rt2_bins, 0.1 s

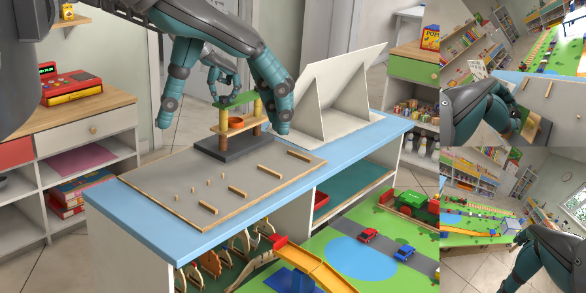R 388 -361 485, 0 0 -100, 100 0 0, 96, tips 15 -12 123, 21 106 124, 4 106 125, -13 107 122. L 460 468 194, -1 1 -100, -99 -11 1, 22, tips 15 -29 124, 23 -65 125, 7 -66 125, -10 -42 58. Base. Camera 351 -829 682, 7 89 -44, 100 -7 1

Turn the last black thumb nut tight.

0 128 128 128 128 128 128 0 128 128 128 128 128 128 128 128 128 128 128 128 128 129 128 127 128 103 237 128 129 129 128 127 128 128 128 128 128 128 128 128 128 128
